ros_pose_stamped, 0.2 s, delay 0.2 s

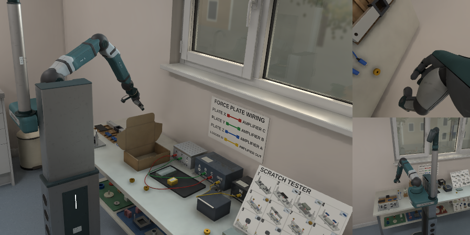R 217 -637 216, -44 -47 -77, 88 -41 -25, 11, tips 18 28 107, 18 65 108, 6 44 74. Base. Camera -1629 552 1012, 73 -58 -36, -60 -79 6
pose: {position: {x: 0.2165, y: -0.6370, z: 0.2164}, orientation: {x: 0.772, y: 0.537, z: -0.333, w: 0.072}}
gripper: {position: 0.0109}
thumb: {thumb_x: 0.0179, thumb_y: 0.0285, thumb_z: 0.1066}
index: {index_x: 0.0176, index_y: 0.0652, index_z: 0.1077}
middle: {middle_x: 0.0065, middle_y: 0.0435, middle_z: 0.0740}
base: {forward: 0.0000, left: 0.0000, turn_left: 0.000}

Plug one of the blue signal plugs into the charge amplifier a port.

pose: {position: {x: 0.2218, y: -0.6412, z: 0.1201}, orientation: {x: 0.830, y: 0.462, z: -0.294, w: 0.109}}
thumb: {thumb_x: 0.0178, thumb_y: 0.0284, thumb_z: 0.1067}
index: {index_x: 0.0181, index_y: 0.0659, index_z: 0.1084}
middle: {middle_x: 0.0065, middle_y: 0.0436, middle_z: 0.0740}
base: {forward: 0.0002, left: 0.0000, turn_left: 0.000}
